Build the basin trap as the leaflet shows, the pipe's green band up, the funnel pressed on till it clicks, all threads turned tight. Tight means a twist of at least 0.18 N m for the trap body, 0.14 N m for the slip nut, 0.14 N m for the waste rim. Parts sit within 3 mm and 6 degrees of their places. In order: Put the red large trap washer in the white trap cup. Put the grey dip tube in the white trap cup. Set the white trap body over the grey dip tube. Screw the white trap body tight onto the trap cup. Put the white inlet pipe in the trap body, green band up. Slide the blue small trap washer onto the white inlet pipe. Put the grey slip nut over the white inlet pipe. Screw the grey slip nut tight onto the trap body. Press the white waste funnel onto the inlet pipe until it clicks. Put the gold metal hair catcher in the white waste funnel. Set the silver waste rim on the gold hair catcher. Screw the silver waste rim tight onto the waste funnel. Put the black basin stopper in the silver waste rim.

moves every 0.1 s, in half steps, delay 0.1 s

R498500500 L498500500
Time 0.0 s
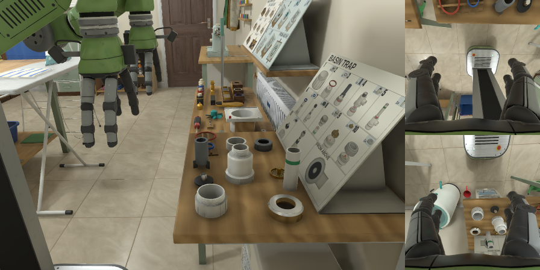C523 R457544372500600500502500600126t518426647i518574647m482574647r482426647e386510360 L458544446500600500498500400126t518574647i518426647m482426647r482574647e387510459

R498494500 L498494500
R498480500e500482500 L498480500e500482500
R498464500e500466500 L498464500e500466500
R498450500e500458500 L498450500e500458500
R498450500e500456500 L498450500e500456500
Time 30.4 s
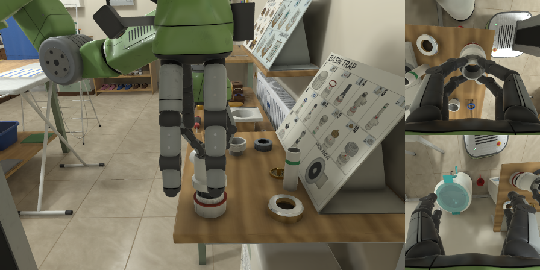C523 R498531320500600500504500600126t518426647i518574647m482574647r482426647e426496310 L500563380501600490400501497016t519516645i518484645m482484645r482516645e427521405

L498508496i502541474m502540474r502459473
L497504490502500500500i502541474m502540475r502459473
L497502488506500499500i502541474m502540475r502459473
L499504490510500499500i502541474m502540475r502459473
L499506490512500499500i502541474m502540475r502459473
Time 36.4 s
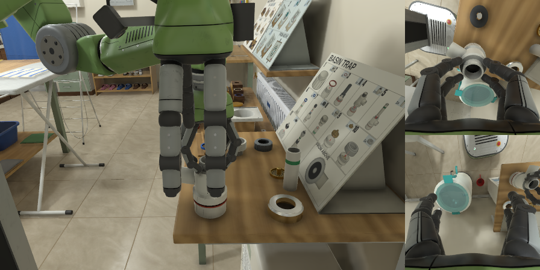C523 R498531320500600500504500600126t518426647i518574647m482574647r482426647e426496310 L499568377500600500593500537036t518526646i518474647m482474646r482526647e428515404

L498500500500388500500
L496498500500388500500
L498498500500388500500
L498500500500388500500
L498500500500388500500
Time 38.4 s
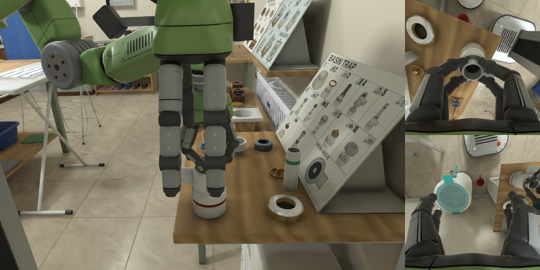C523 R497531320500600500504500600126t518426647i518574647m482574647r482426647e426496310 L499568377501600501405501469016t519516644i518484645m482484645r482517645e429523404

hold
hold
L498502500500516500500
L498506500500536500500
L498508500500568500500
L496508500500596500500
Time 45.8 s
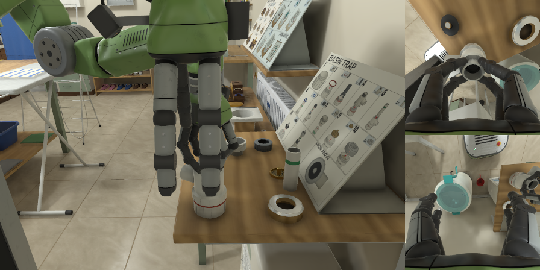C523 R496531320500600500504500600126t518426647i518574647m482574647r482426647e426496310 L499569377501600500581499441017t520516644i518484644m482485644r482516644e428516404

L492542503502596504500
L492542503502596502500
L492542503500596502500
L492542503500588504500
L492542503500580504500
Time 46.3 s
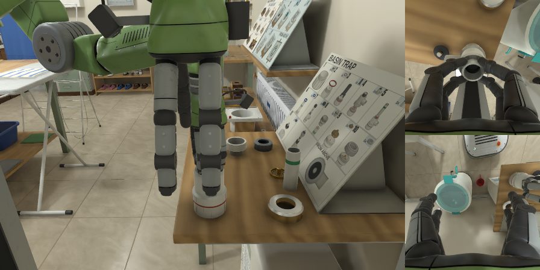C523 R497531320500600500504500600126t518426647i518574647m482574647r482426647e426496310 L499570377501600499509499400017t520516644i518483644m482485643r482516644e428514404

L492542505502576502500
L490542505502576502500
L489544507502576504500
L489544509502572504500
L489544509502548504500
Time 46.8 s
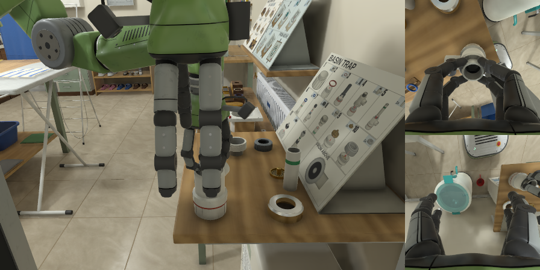C523 R497531319500600500504500600126t518426647i518574647m482574647r482426647e426496310 L499570376501600499446500416016t520516644i518483644m482485643r482516644e428512404

hold
hold
hold
L502504502
L500506504t499480490i500531484m500529484r500470484
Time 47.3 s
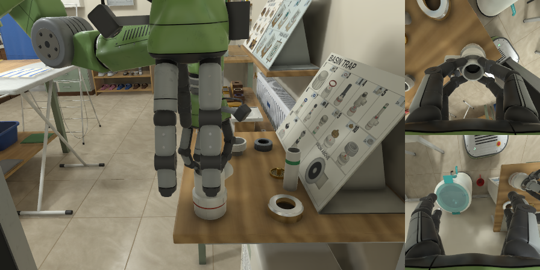C523 R497531319500600500504500600126t518426647i518574647m482574647r482426647e426496310 L499569376501600499435500424016t520516644i518483644m482485643r482516644e428512404

Lt499493497i500511496m500511496r500489496
L496506504500502500500t500501500i500499500m500499500r500501500
Lt500501500
Lt500501500i500498500m500498500r500501500
Lt500501500i500498500m500498500r500501500
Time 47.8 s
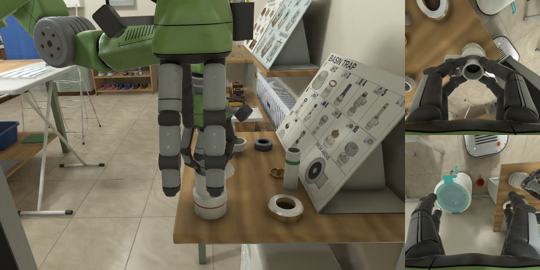C523 R497531320500600500504500600126t518426647i518574647m482574647r482426647e426496310 L500569376500600500434500425021t521518644i518482644m482484644r482519645e428511404

Lt500502500i500498500m500498500r500502500
Lt500503500m500498500
Li500498501r500502500
hold
Lt499502501i500497501
Lm500499500r500502501
hold
Li500497501
L496502502
L496490502500496500500i500497502
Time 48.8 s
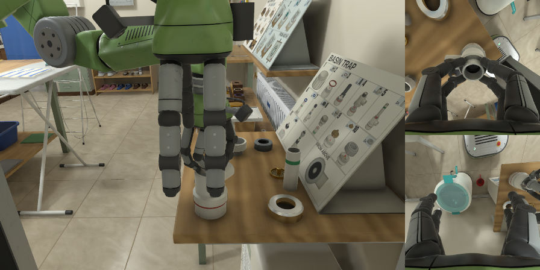C523 R497531320500600500504500600126t518426647i518574647m482574647r482426647e426496310 L500569376500600499434500425024t520520644i518480644m482481644r482520644e428511404

L498472502500488500500t499506503i500494503m500495503r500505503
L506444504500464500500t499499501i500504500m500502501r500496500
L517430507500440500500t499492498i500514496m500511497r500487496
L539438513502426500500t499500500i500499500m500498501r500501500
L560456521502422502500
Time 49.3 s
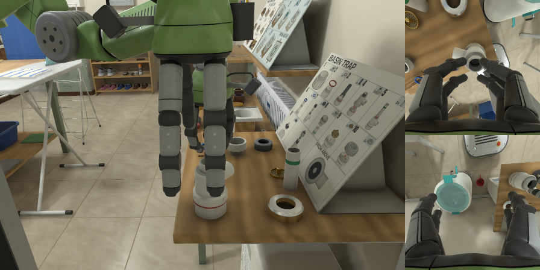C523 R497531320500600500504500600126t518426647i518574647m482574647r482426647e426496310 L501560377500600499454499411022t519520645i518482645m482483645r482518645e430509404

L582482529502414502500t500505502
L595504534502408500500i500497501r500504501
L601516537502404498500
L601518539502402498500m500499500
L599518538500402498500
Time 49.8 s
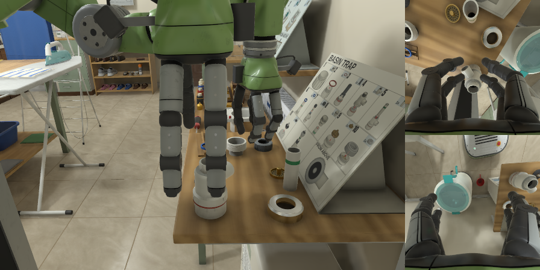C523 R498531320500600500504500600126t518426647i518574647m482574647r482426647e426496310 L526557386499600501541501409032t518524647i518476647m482477647r482524646e450507401

L595520536500406498500
L580526529502416498500
L558532521502432498500
L533534513500456496500
L513532507500478496500
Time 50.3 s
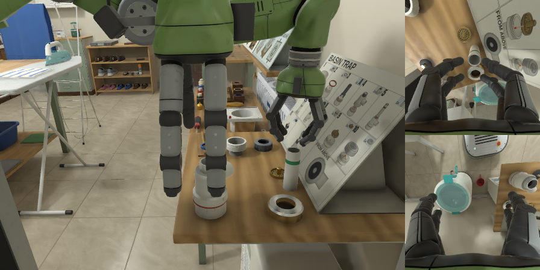C523 R498531320500600500504500600126t518426647i518574647m482574647r482426647e426496310 L547563395497600501592503461032t518524647i518476647m482476647r482524646e471502402

L500520502500492498500
L496506500500498498500
hold
hold
hold
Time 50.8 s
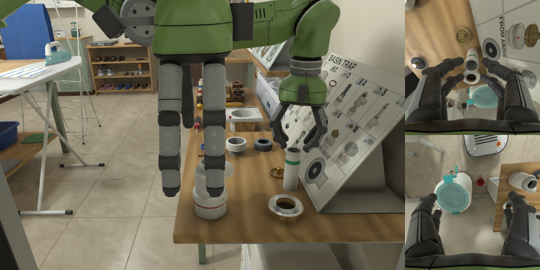C523 R497531320500600500504500600126t518426647i518574647m482574647r482426647e426496310 L548567395498600501594502467032t518524647i518476647m482476647r482524646e472502403

L498510500
L496522502498500498500
L494530501498500496500
L494532501t500497500i500503500m500503500r500498500
L496526502t500495500i500508500m500508500r500492500
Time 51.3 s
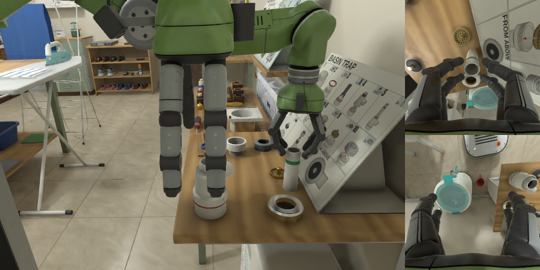C523 R498531320500600500504500600126t518426647i518574647m482574647r482426647e426496310 L547572395500600500594500467031t518524647i518476647m482476647r482524646e471504403

L498518502500500498500t500495500i500505500m500505500r500490500
Lt500495500i500505500m500505500r500496500
Lt500495500i500505500m500505500r500496500
Lt500492497i500512496m500512496r500490496
Lt500498500i500502500m500502500r500498500
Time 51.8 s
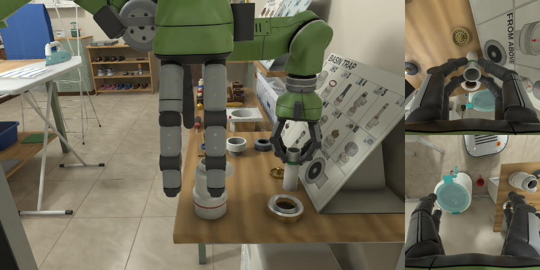C523 R498531320500600500504500600126t518426647i518574647m482574647r482426647e426496310 L547575395500600500594500467014t518515647i518485647m482485647r482515646e470505403

Lt500496498i500505498m500505498r500495498
Lt500492497i500511496m500511496r500489496
Lt500489495i500516493m500516493r500484493
Lt500491496i500514494m500513494r500487494
L498496500t500494498i500510496m500509496r500490496
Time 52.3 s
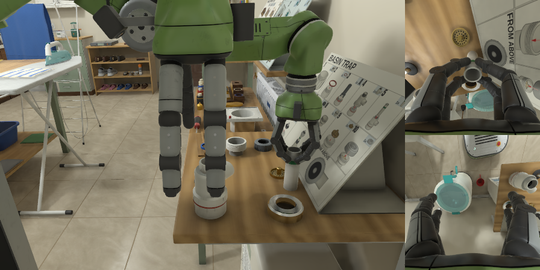C523 R498531320500600500504500600126t518426647i518574647m482574647r482426647e426496310 L547575395500600500594500467006t519511645i518489645m482490645r482511645e470505403

L494484499500496500500t499495498i500508496m500507497r500492497
L488468497500488500500i500508497m500506498r500493498
L469452489498462496500t499496499i500506498m500505498r500494498
L447442482499434494500r500494498
L426440474499416494500t500497499i500505498m500504498r500495498
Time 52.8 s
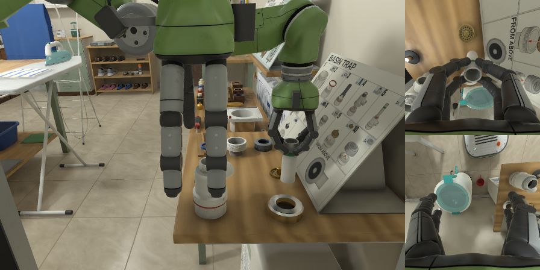C523 R498532320500600500504500600126t518426647i518574647m482574647r482426647e426496310 L543568394503600500599497485007t518512646i518489645m482489645r482511645e466506403

L414442471496408496500t500498499i500504499m500503499r500497499
L408446468494406496500t500499499i500502499m500501499r500498499
L410448468492404495500t500499500m500501500r500499500
L412448467490406495500i500501499
L412448467490406495500t500497499i500505498m500504499r500496498
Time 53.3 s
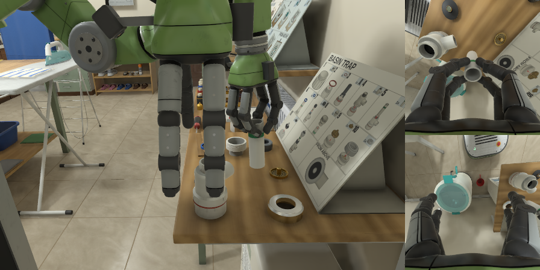C523 R497531320500600500504500600126t518426647i518574647m482574647r482426647e426496310 L521553385510600500577492564009t519513646i518488646m482488645r482512646e446514402

L412448469488406497500i500504499
L414450469488410497500t499498499i500503499m500502499r500497499
L426460474490424497500t499499500i500502500m500501500r500499500
L444474479492442499500
L465496487494466499500i500502499
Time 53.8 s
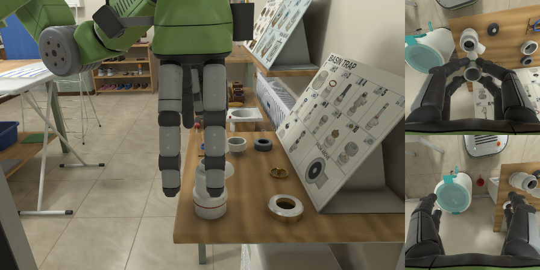C523 R497531320500600500504500600126t518426647i518574647m482574647r482426647e426496310 L502541378515599500516497599008t519512646i518488646m482488646r482512646e430516403

L483514493496484502500t500500499i500501499m500501499r500499499
L494514498498494502500m500499500r501500500
Li501500500r500501500
Lt500497500i500504499m500503499r500497499
Lt500494498i500509496m500509496r500491496
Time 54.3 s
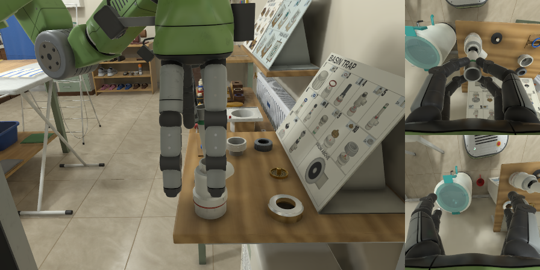C523 R498532320500600500504500600126t518426647i518574647m482574647r482426647e426496310 L498542376515599500499500600010t519513645i518487646m482487646r482513646e427517404

Lt500491496i500514494m500514494r500486494
Lt499493497i500510496m500510496r500490496
Lt499495498i500507497m500506497r500493497
Lt499496499i500506498m500505498r500494498
Lt500497499i500505498m500505499
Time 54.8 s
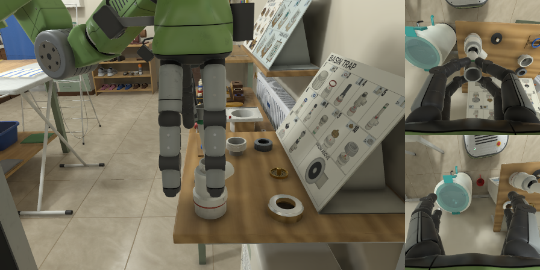C523 R497531320500600500504500600126t518426647i518574647m482574647r482426647e426496310 L498542376515599500499500600006t519511645i518489645m482489645r482511645e427517404

Lm500505498r500495498
Lt500498499i500504499m500504499r500496499
Li500503499m500502499r500497499
L496500502t499499499i500502499r500498499
L496508502504500500500m501501499
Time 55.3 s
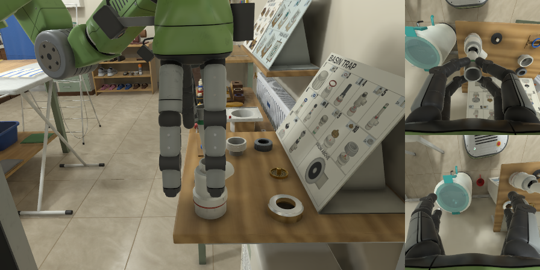C523 R498531320500600500504500600126t518426647i518574647m482574647r482426647e426496310 L498542376515599500499500600007t519512646i518489645m482489645r482512645e427517404

L494516501
L496518500504500500500t500496499i501506498m501505498r501494498
L496514500t500493497i501511496m501511496r501489496e496502504
L492508501500500500500t500492497i501512495m501512495r501488495e492498505
L488504501t499494498i501510496m501510497r501490496e490496505
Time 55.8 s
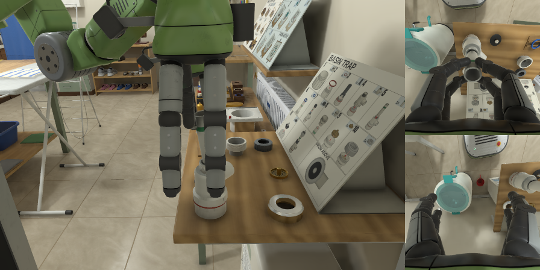C523 R498531320500600500504500600126t518426647i518574647m482574647r482426647e426496310 L497546376515599502499498600006t519511645i518489645m482490645r482511645e426518404

L496502502499500506500i501508497m501507498r501492497
L508502501501500514500t499496498i501506497m501505498r501494497
L518506500500500520500t499498499i501504499m501503499r501496499
L520510500500500520500t499499499i501502499m501501499r501498499
L512516501499500514500t500499500m501501500
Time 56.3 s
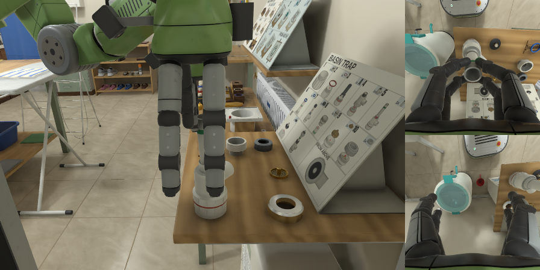C523 R497531320500600500504500600126t518426647i518574647m482574647r482426647e426496310 L498548376504600502500498600007t518512645i518489645m482489645r482511645e430515403

L504522500i501502499m501502499r501498499
L498524500t500497499i501505498m501504498r501495498
L496520500i501505498m501504498r501495498
L498516502i501504499m501503499r501496499
L500512502t499498499i501503499m501502500r501496499
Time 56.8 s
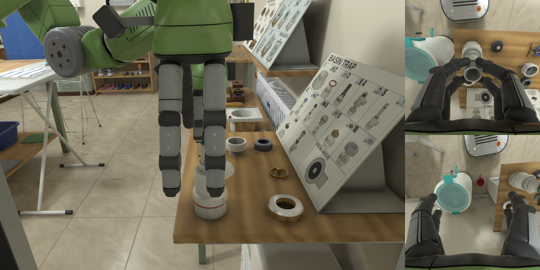C523 R497531320500600500504500600126t518426647i518574647m482574647r482426647e426496310 L500553376499600502500498600007t519512646i518489645m482489645r482512645e433516402

Li501504499m501502500r501496499
L498500500i501503499m501503499r501497499
Li501503499m501503499r501497499
Li501503499m501502499r501498499
Lt500499499i501502499m501502499r501498499
Lt500499500i500501500m500501500r500499500
Lt500501500i500499500m500499500r500501500
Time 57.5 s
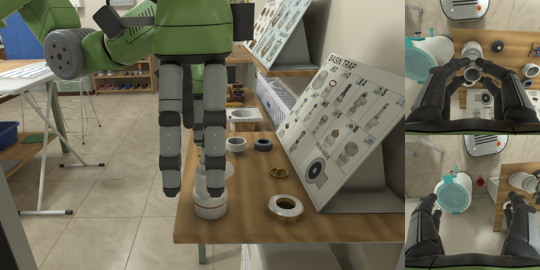C523 R497531320500600500504500600126t518426647i518574647m482574647r482426647e426496310 L500555376500600502500498600008t519512645i518488645m482489645r482512645e433517402

Lt500501500m500498500
Lt500502500i500498500m500498500r500502500
Lt500503500i500497500m500497500r500503500
Lt500507500i500493500m500493500r500507500
Lt500508501i500491501m500492501r500509501
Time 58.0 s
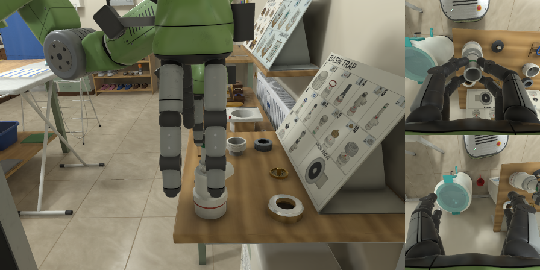C523 R498531320500600500504500600126t518426647i518574647m482574647r482426647e426496310 L500555376499600502500498600014t519515646i518486646m482486645r482515645e433517402

Lt500505501i500493501r500506501
Li500497501
hold
hold
L498496502t500503500i500497500m500497500r500503500e500494502
L498484502t500507500i500493500m500493500r500507500
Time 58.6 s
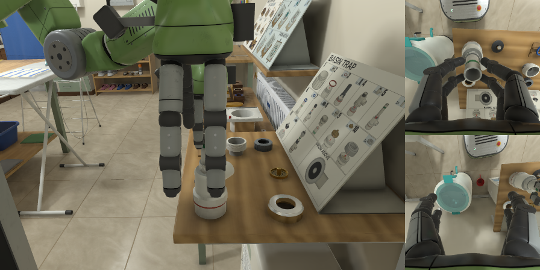C523 R498531320500600500504500600126t518426647i518574647m482574647r482426647e426496310 L500555376499600502500498600028t519522647i518478647m482479646r482522646e433517402

L498470502500504500500
L498450506500518500500
L497438514500530500500
L497448530500532500500
L498472548500532500500
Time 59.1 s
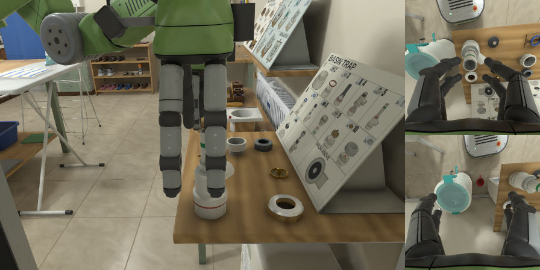C523 R498531320500600500504500600126t518426647i518574647m482574647r482426647e426496310 L500544378500600502514498599041t519529647i518471647m482472646r482528646e433510402

L498504566500538500500
L499530580502544500500
L499548588502548500500
L498552590500550500500
L498554592500552500500
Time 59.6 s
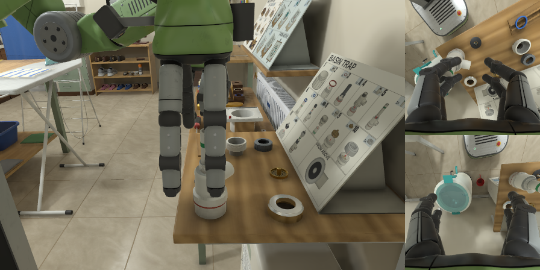C523 R498531320500600500504500600126t518426647i518574647m482574647r482426647e426496310 L499549397500600501551499586041t519529647i518471647m482472646r482529646e427509407

L496554592502552500500
L496554590502552500500
L498552590500552498500
L498554592500552498500
L498554592502552498500
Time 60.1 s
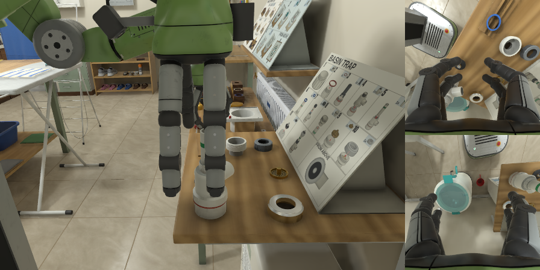C523 R497531320500600500504500600126t518426647i518574647m482574647r482426647e426496310 L499562419500600500582500557041t519529647i518471647m482472646r482529646e424513409

L498554590502552500500
L499554588502550500500
L498556574502546498500
L499556554502540498500
L499546530502526498500
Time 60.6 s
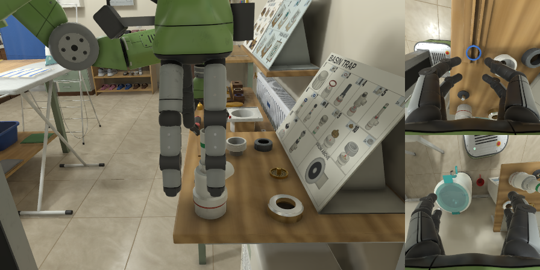C523 R498531320500600500504500600126t518426647i518574647m482574647r482426647e426496310 L498578443500600500599500511041t519529647i518471647m482472646r482529646e427515412

L499532512502512498500
L498516502
hold
L498500498500500500500
hold
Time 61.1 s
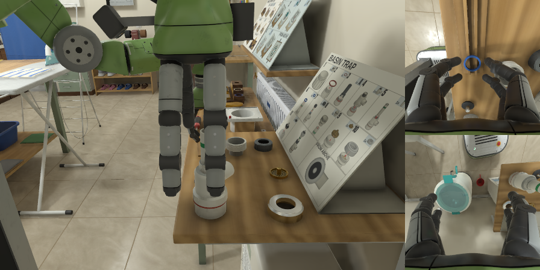C523 R497531320500600500504500600126t518426647i518574647m482574647r482426647e426496310 L498584446500600500600500502041t519529647i518471647m482472646r482529646e428516413

L498498500
hold
L498500500e498514500
L498508500e500516500
L498518498e500510500
L500522498e502500500
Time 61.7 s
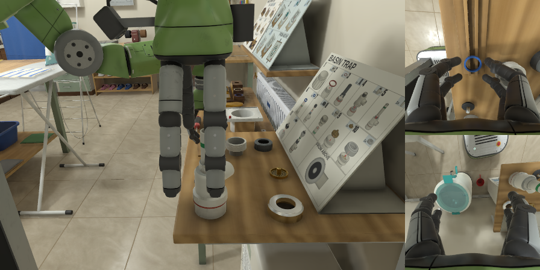C523 R497532320500600500504500600126t518426647i518574647m482574647r482426647e426496310 L498585446500600500600500502041t519529647i518471647m482472646r482529646e428518413

L498528498t500497500i500503500m500502500r500498500
L498524500t500492500i500505500m500508500r500492500
L498516500t500495500i500505500m500505500r500490500
L498508500t500495500i500505500m500505500r500495500
Lt500496500i500505500m500505500r500496500
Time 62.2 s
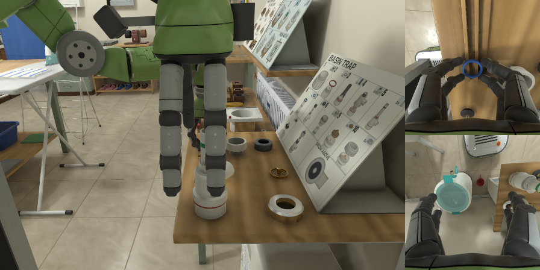C523 R498531320500600500504500600126t518426647i518574647m482574647r482426647e426496310 L498592446500600500600500502031t519523647i518476647m482477646r482521646e429518414

Lt500497499i500505499m500504499r500496499
Lt500488496i500518494m500517494r500482494
Lt500498499i500503499m500502499r500498499
Lt500494498i500510497m500509498r500491497
Lt499489496i500518493m500516494r500483493
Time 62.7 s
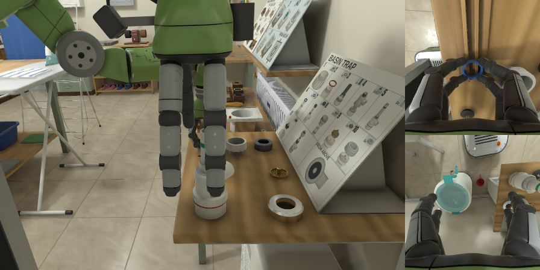C523 R498531320500600500504500600126t518426647i518574647m482574647r482426647e426496310 L498592446500600500600500502021t519518646i518481646m482482645r482517646e429518414

Lt499487495i500519492m500518493r500482493
L498496500t499490496i500516494m500514494r500485494
L498484498500498500500t499494498i500510497m500509497r500490497
L499466492500494500500t499496499i500507498m500505498r500493498
L498446476500478502500m500506498
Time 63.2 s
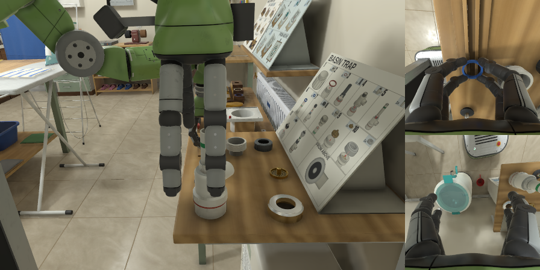C523 R498531320500600500504500600126t518426647i518574647m482574647r482426647e426496310 L498590446500600500600500503019t519517646i518482646m482483645r482517646e429518414

L500432458500460504500
L502430434501450506500
L503434414501444506500i500506498m500506499r500494498
L502438404501442506500t500496499m500505499
L502440404501442506500
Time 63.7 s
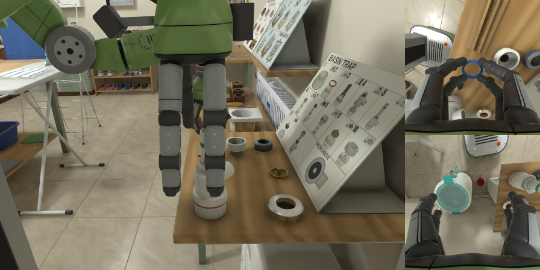C523 R497531320500600500504500600126t518426647i518574647m482574647r482426647e426496310 L499574433497600501593502537020t519518646i518482646m482483646r482517646e427516411

L502440404501442506500i500506498r500495498
L502440404501440506500t500497499i500505499m500504499r500496499
L502440402501440506500i500504499m500503499
L504440402503442506500t499498499r500497499
L502440404503442506500i500503499m500502499
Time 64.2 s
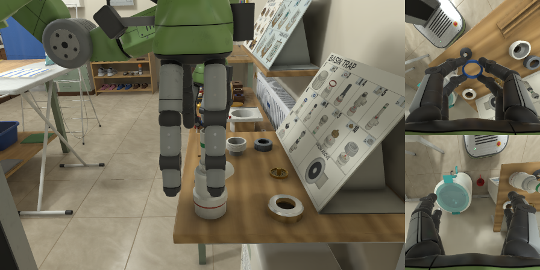C523 R498531320500600500504500600126t518426647i518574647m482574647r482426647e426496310 L500559408492600501561504579020t519518646i518481646m482482646r482517646e430512408

L502438404503442506500r500498499
L502442408503444506500t500497499i500505499m500504499r500496499
L501448416503448506500t500495499i500508498m500507498r500493498
L500464432504458504500t500494498i500509497m500509497r500491497
L500486450504470502500m500508497r500492497
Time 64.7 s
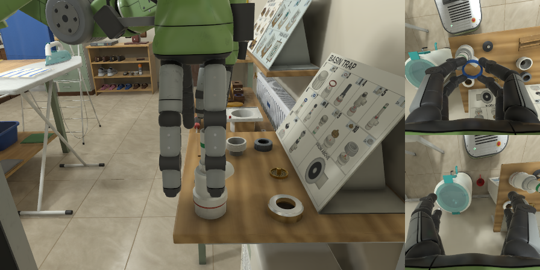C523 R498531320500600500504500600126t518426647i518574647m482574647r482426647e426496310 L502543382487599500510501599020t519518646i518482646m482483646r482517646e438500403

L500508472502482502500t500496498i500506497m500505498r500494498
L499522488500490502500t500497499i500505498m500503499r500496499
Lt499498499i500504499
L498504500t499495499i500508498m500507498r500493498
Lt499494498i500509497m500508498r500492497
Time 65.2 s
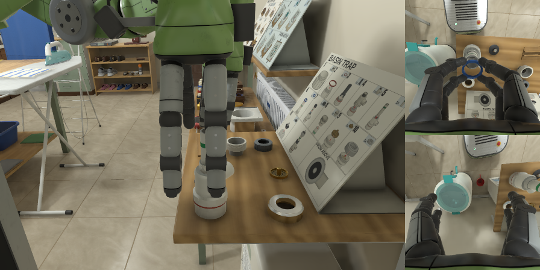C523 R498531320500600500504500600126t518426647i518574647m482574647r482426647e426496310 L502545376485599500498499600020t519518646i518481646m482482646r482517646e441500400

Lt500494498r500491497e492476503
Lt500495498i500508497m500507498r500493497e492474503
Lt500496499i500506498m500505498r500494498e492474503
Lt499497499r500495499e492472503
Li500505499m500504499e492474503
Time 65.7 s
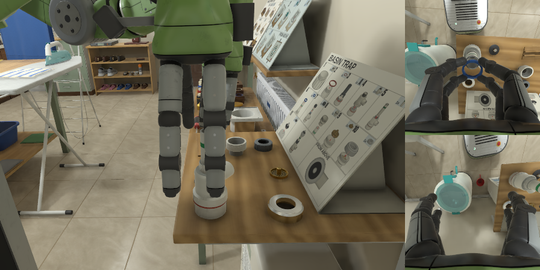C523 R497531320500600500504500600126t518426647i518574647m482574647r482426647e426496310 L502545376485599500498500600020t519517646i518482646m482483646r482517646e440500400

Le492474503
Lt500497499r500495498e492474503
Lm500504499e492474503
Li500504499m500503499r500497499e492472503
Lt500498499
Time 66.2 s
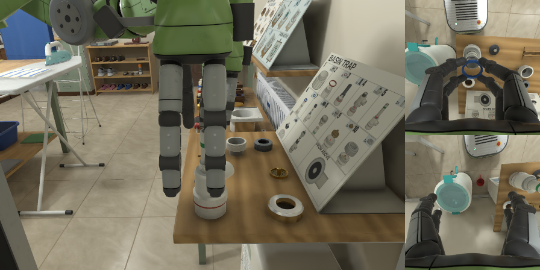C523 R497531320500600500504500600126t518426647i518574647m482574647r482426647e426496310 L502545376485599500498500600021t519518646i518481646m482482646r482517646e440500400

hold
L496500500
L492508501498500500500t499497499i500505498m500505498r500495498
L490516501t499495499i500507498m500506498r500494498
L492518501m500506498r500493498e492510503
L494514499t500495498i500508497m500507498r500492497e494504501
L490508499t500496498i500507498m500506498r500494498e492502503
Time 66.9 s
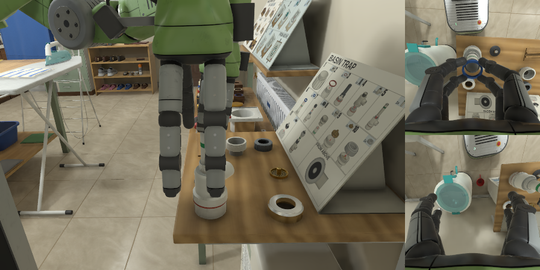C523 R497531320500600500504500600126t518426647i518574647m482574647r482426647e426496310 L501548376485599499498500600020t519518646i518482646m482483646r482517646e439503401

L488504501t500497499i500505499m500504499r500496499e488502503
L490502501501500492500e479506506
L492504501499500484500t499496499i500507498m500506499r500494498e471514508
L494508499500500480500
L498514500500500480500t500497499i500505498m500504498r500495498
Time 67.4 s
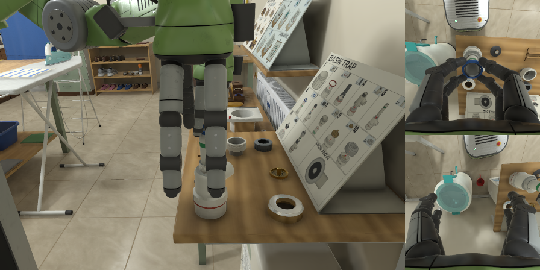C523 R498532320500600500504500600126t518426647i518574647m482574647r482426647e426496310 L499550376490600500498500600020t519518646i518482647m482482646r482517646e434504402

L500522500499500486500i500504499m500503499r500497499
L498530500t500499499i500503499m500502499r500498499
L500540500t499498499
L500548500i500504498m500503499r500496499
L498544502t500494498i500508497m500507497r500492497
